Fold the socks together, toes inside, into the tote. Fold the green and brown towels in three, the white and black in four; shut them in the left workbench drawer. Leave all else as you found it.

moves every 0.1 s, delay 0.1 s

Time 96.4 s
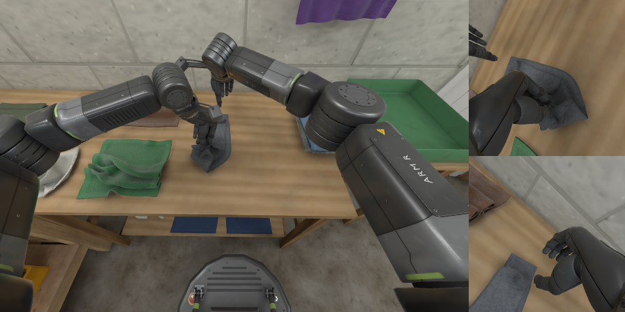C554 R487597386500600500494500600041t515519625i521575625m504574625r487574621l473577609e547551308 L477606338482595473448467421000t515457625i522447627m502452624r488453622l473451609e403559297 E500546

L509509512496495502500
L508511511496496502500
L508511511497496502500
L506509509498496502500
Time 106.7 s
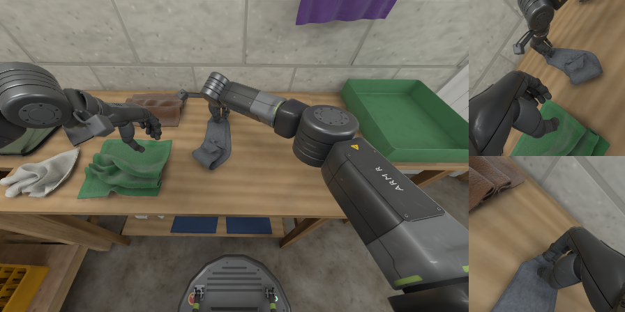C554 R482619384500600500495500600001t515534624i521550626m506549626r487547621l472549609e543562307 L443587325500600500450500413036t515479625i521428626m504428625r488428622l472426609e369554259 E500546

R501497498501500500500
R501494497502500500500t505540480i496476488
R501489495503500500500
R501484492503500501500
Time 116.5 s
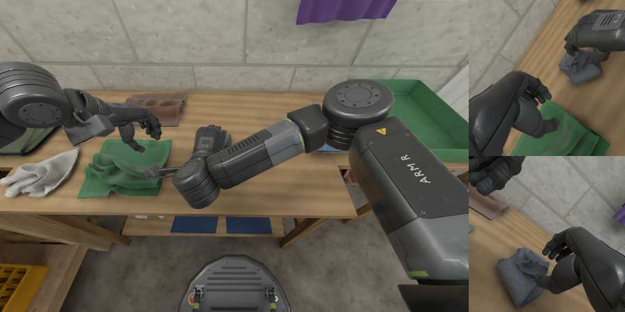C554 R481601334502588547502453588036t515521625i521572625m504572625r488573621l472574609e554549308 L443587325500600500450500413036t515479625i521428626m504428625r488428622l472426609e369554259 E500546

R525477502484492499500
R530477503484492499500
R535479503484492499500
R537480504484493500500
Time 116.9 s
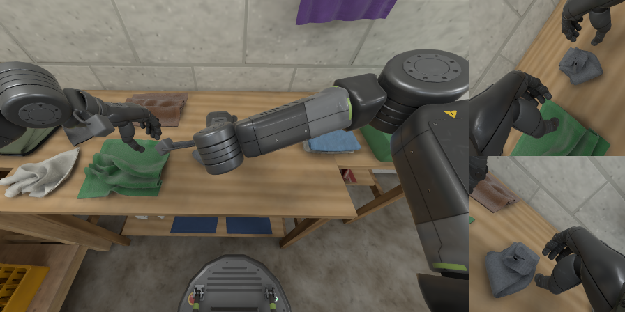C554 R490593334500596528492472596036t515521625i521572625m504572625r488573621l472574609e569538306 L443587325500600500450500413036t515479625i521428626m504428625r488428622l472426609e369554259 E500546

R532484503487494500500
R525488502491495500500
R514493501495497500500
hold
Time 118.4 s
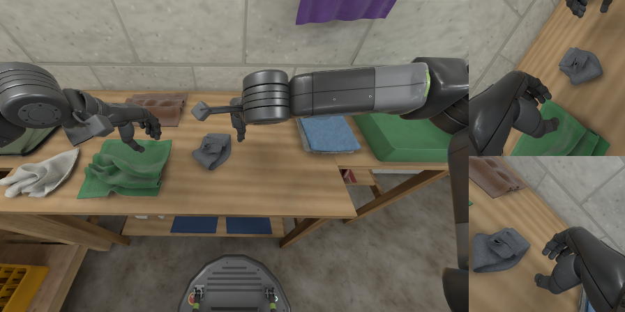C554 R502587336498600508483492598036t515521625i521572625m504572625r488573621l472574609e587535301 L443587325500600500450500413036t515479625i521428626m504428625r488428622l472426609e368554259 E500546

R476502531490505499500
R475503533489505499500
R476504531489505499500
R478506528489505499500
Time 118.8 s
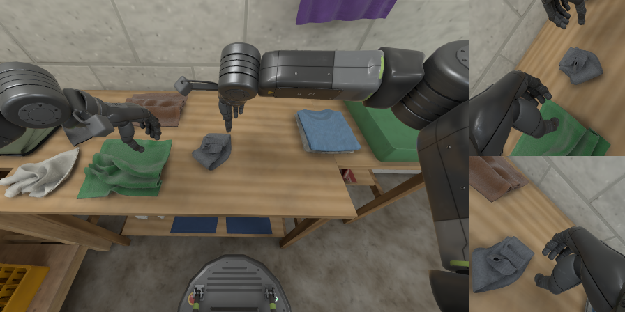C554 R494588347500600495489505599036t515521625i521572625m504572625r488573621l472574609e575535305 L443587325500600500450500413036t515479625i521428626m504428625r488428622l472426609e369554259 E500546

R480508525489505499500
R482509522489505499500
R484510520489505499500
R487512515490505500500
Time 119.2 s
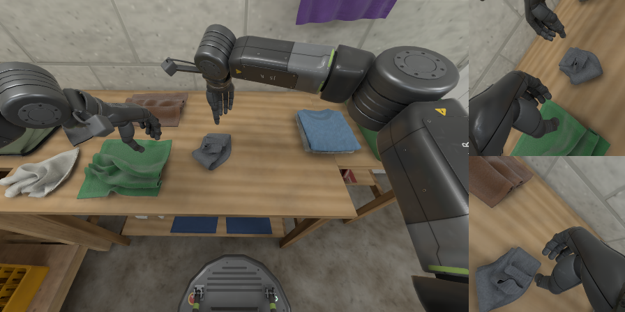C554 R486591356501598479495521598036t515521625i521572625m504572625r488573621l472574609e559539307 L443587325500600500450500413036t515479625i521428626m504428625r488428622l472426609e369554259 E500546

R488515513491504500500
R491522510493502500500
R492528508495501500500
R495527505497500500500
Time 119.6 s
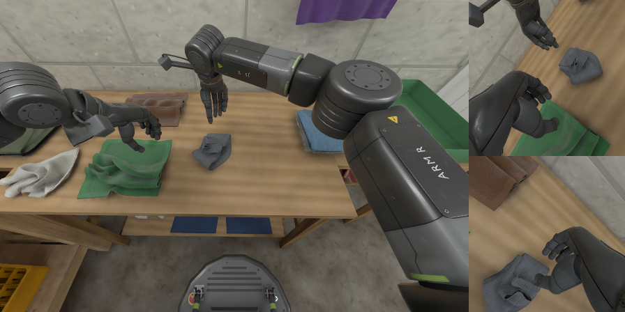C554 R481597361500594467500533594036t515521625i521572625m504572625r488573621l472574609e546543307 L443587325500600500450500413036t515479625i521428626m504428625r488428622l472426609e369554259 E500546

R497521503498500500500
R499511501499500500500
hold
hold
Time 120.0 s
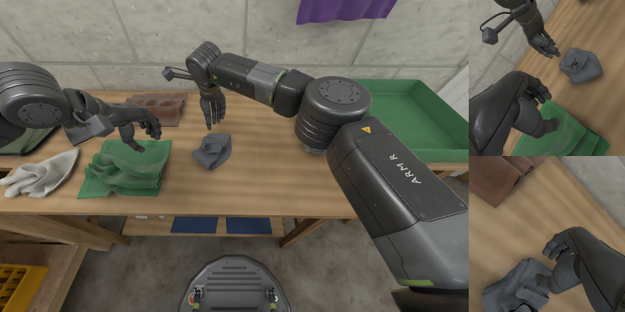C554 R479606363500593463500537593036t515521625i521572625m504572625r488573621l472574609e540549307 L443587325500600500450500413036t515479625i521428626m504428625r488428622l472426609e369553259 E500546

hold
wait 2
R501498498
hold
hold
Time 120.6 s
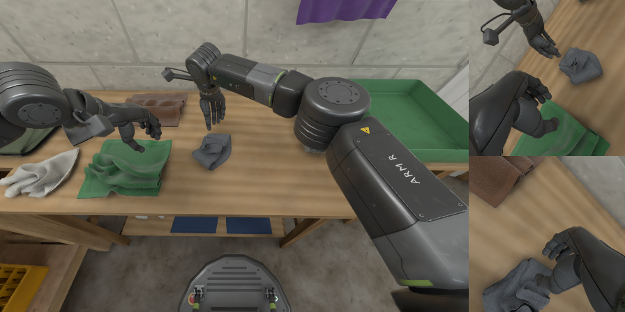C554 R479606363500593463501537593036t515521625i521572625m504572625r488573621l472574609e540549307 L443587325500600500450500413036t515479625i521428626m504428625r488428622l472426609e369554259 E500546

hold
R501500497
R501502493
R501504489
R501505487499500501500
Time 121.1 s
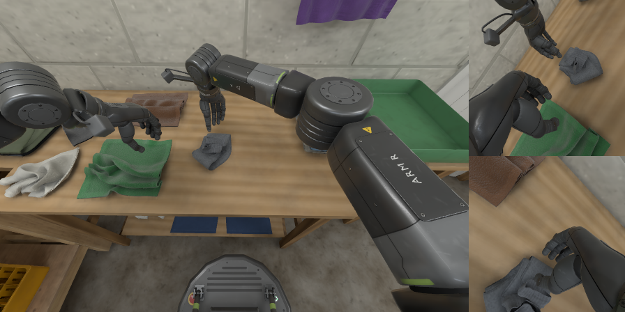C554 R479607361500593463501537593036t515521625i521572625m504572625r488573621l472574609e541549307 L443587325500600500450500413036t515479625i521428626m504428625r488428622l472426609e369554259 E500546

R501504486
R501502485
R501500484
R501499484
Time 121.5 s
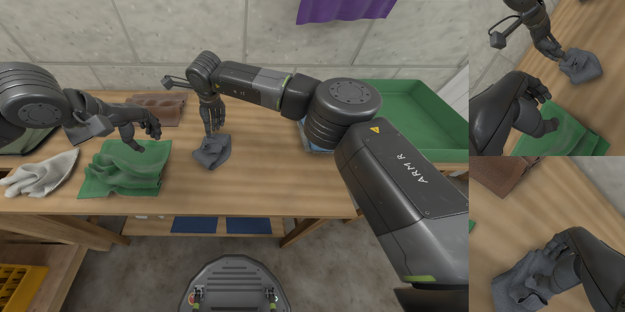C554 R479609356499593462500538593036t515521625i521572625m504572625r488573621l472574609e545550308 L443587325500600500450500413036t515479625i521428626m504428625r488428622l472426609e369554259 E500546

R501498484
R500498484
R500498484
R500498484
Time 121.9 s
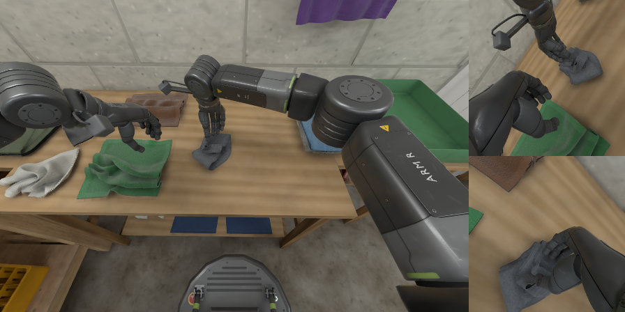C554 R479609351499593462500538593036t515521625i521572625m504572625r488573621l472574609e549549308 L443587325500600500450500413036t515479625i521428626m504428625r488428622l472426609e369554259 E500546

R501498484
R501498484
R500498484
R500498484
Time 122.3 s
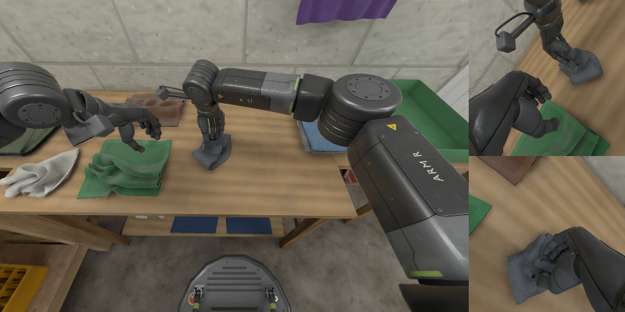C554 R478608345499593462500538593036t515521625i521572625m504572625r488573621l472574609e552548308 L443587325500600500450500413036t515479625i521428626m504428625r488428622l472426609e369554259 E500546

R500499485
R500500485
R500500485
R500500484
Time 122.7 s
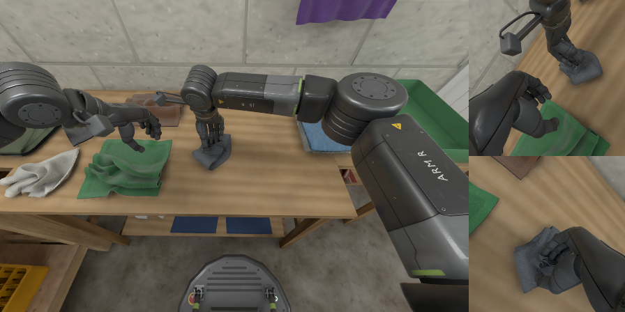C554 R478609339499593462500538593036t515521625i521572625m504572625r488573621l472574609e554548308 L443587325500600500450500413036t515479625i521428626m504428625r488428622l472426609e369554259 E500546

R500500484
R500501484
R500501484
R500501484
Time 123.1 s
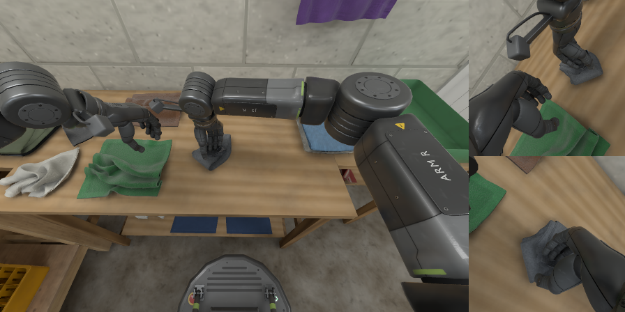C554 R478609333499593462500538593036t515521625i521572625m504572625r488573621l472574609e555548308 L443587325500600500450500413036t515479625i521428626m504428625r488428622l472426609e369554259 E500546

R500501484
R500501485
R500501485
R500501485
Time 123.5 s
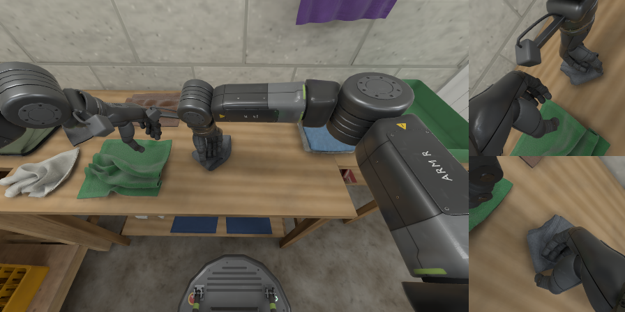C554 R477610328499593462500538593036t515521625i521572625m504572625r488573621l472574609e556548308 L443587325500600500450500413036t515479625i521428626m504428625r488428622l472426609e369554259 E500546

R500501487
R500501490
hold
hold
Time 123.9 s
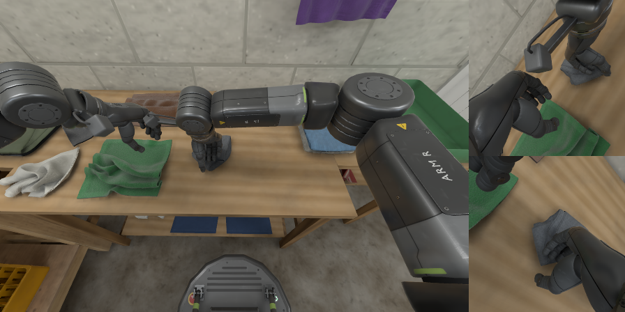C554 R477611324499593462500538593036t515521625i521572625m504572625r488573621l472574609e556548308 L443587325500600500450500413036t515479625i521428626m504428625r488428622l472426609e369554259 E500546

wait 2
R501497499i500501501m500501501r500501500l500501500
R501491497502498500500t500494500i500506501m500506501r500506500l500507500
R501482495503496500500t500493500i500507500m500507500r500507500
R502474494505494500500l500506500
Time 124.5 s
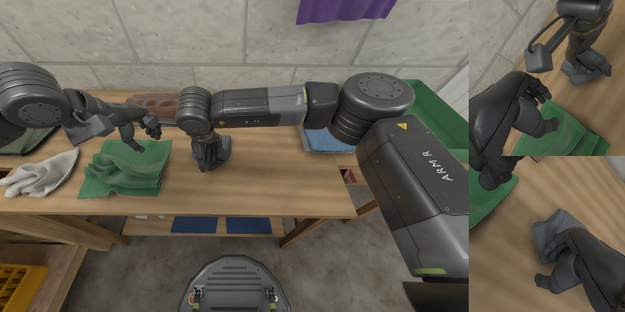C554 R477610323500593463500537593038t515521625i521574626m504574626r487574621l472576609e556547308 L443587325500600500450500413036t515479625i521428626m504428625r488428622l472426609e369554259 E500546

R503471494506493500500
R505472496508490501500
R507475498508487502500
R511478501508486503500
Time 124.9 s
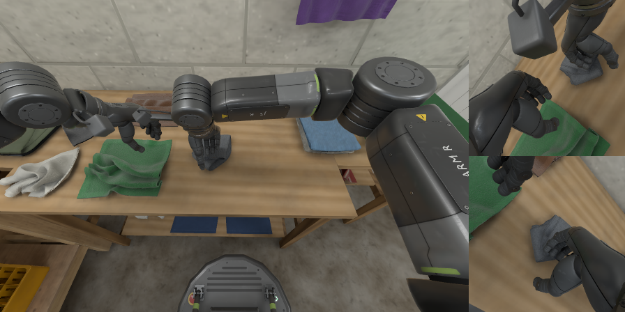C554 R478600322503595470491530595049t515515625i521579625m504579625r487579621l472582609e559541308 L443587325500600500450500413036t515479625i521428626m504428625r488428622l472426609e369554259 E500546

R514480503508486503500
R518481506508486503500
R521483508508485503500
R524485512508485503500
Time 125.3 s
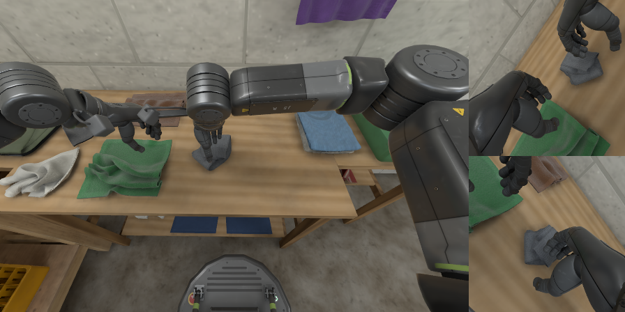C554 R482593324504598481472519594049t515515625i521579625m504579625r487580621l472582609e568537307 L443587325500600500450500413036t515479625i521428626m504428625r488428622l472426609e369554259 E500546

R527487514508486503500
R530489517508486503500
R532491518508486503500
R528495516507489503500
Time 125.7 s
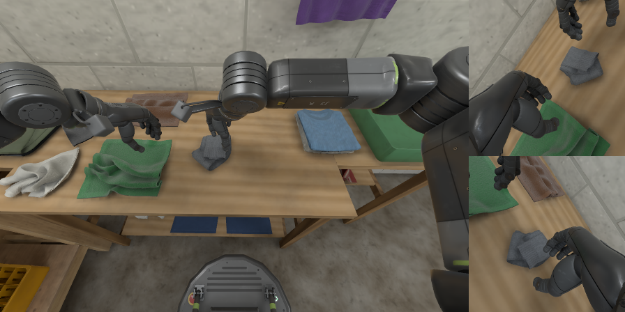C554 R492588329503600493454508588049t515515625i521579625m504579625r487580621l472582609e582537303 L443587325500600500450500413036t515479625i521428626m504428625r488428622l472426609e369554259 E500546

R522497512505492502500
R512499507
hold
R501499500500500500500
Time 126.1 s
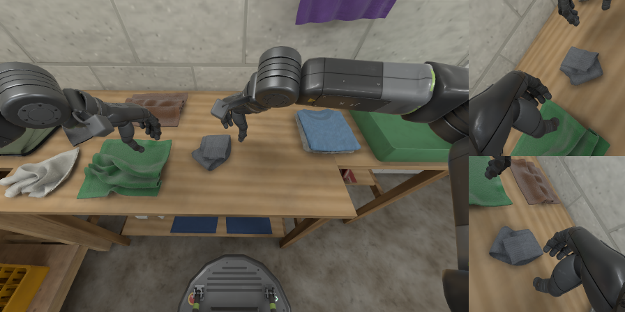C554 R500586335500600500443500582050t515515625i521579625m504579625r487580621l472582609e592539299 L443587325500600500450500413036t515479625i521428626m504428625r488428622l472426609e368554259 E500546

hold
R501499499
R498499500500498500500t500495500i500505500m500505500r500505500l500504500
R492499503498495498500t500491500i500509500m500509500r500509500l500509499
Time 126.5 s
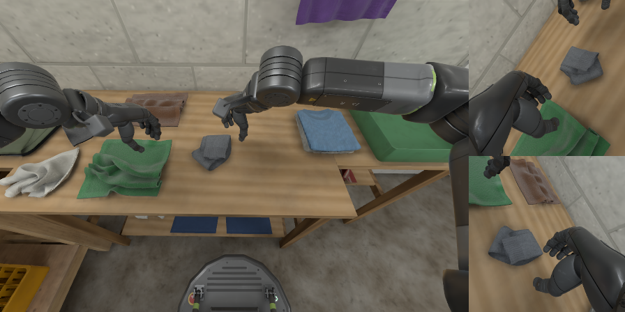C554 R500587335500600500443500582050t515515625i521579625m504579625r487580621l472582609e592539299 L443587325500600500450500413036t515479625i521428626m504428625r488428622l472426609e368554259 E500546

R484500506497491496500
R477501509496487494500m500505500
R474502510495484493500
R474503510495483493500t500499500
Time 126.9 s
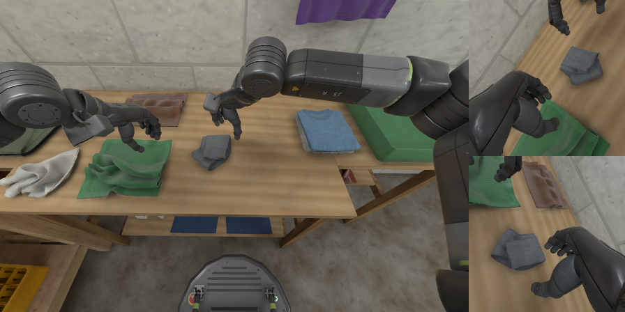C554 R494587338507600496433507574067t515506625i521588625m504588625r487588621l472591608e586539302 L443587325500600500450500413036t515479625i521428626m504428625r488428622l472426609e368554259 E500546

R476504509495484493500
R478504508495484493500
R479505507495483493500
R482505505496485493500
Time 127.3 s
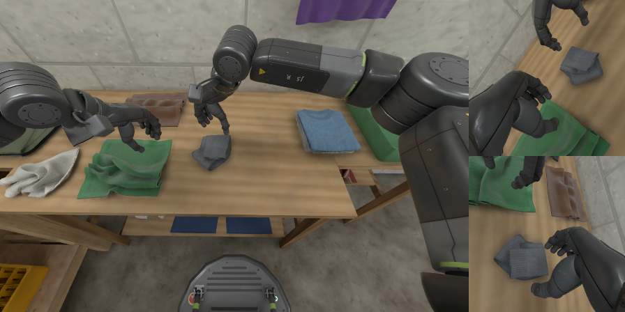C554 R485589342518598491420520557068t515505625i521588625m504588625r487588621l472591608e572540306 L443587325500600500450500413036t515479625i521428626m504428625r488428622l472426609e369554259 E500546

R488504502497490495500e475509504
R495501500499495498500
hold
hold
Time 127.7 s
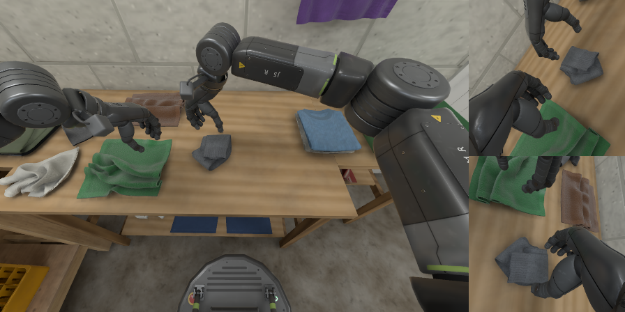C554 R481590343525596490415526545068t515505625i521588625m504588625r487588621l472591608e563542308 L443587325500600500450500413036t515479625i521428626m504428625r488428622l472426609e369553259 E500546

hold
R501499501499504500500t500498500i500502500m500502500r500502500l500501500
R501499503498509499500
R501499506497514499500r500502500l500501500
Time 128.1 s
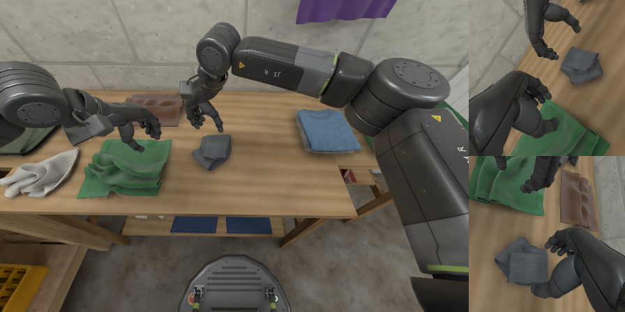C554 R481590343524596489416526547069t515505625i521589625m504589625r487589621l472592608e562542308 L443586325500600500450500413036t515479625i521428626m504428625r488428622l472426609e369553259 E500546

R501500507497517498500
R501501508497518498500
R501501508497519498500
R501502508496519498500
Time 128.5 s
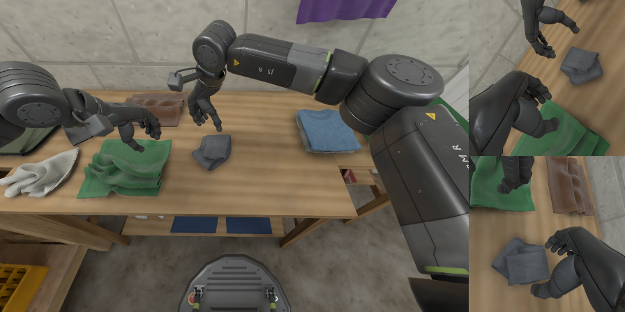C554 R481591346523595480429531563071t515504625i521590625m504590625r487590621l472592608e559541308 L443586325500600500450500413036t515479625i521428626m504428625r488428622l472426609e369553259 E500546

R501502507496519498500
R502503507496519498500
R502504507497519498500
R502505507497519498500
